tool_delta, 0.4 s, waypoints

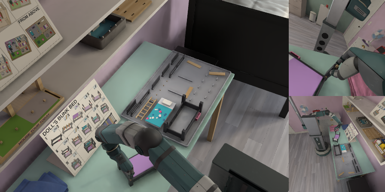R -81 1374 746, 16 98 7, 53 -2 -85, 4, tips 17 34 124, 16 60 125, 7 45 63. Base. Camera 1508, -1 75 66, 100 1 0

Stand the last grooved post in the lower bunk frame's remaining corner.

R498500502499497496496t502515495i502484495m500500500 B500500500
